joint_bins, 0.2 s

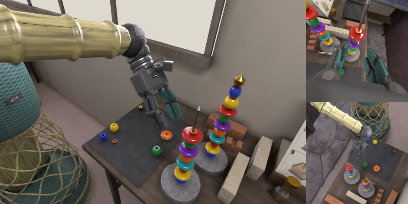R joints 123 18 67 98 78 83 -76, 829 12 284, 59 -30 -75, -44 -90 0, 52. Torso joints 557. Camera 895 -329 605, -24 75 -61, 94 33 3

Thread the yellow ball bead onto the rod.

128 126 126 146 126 130 148 119 128
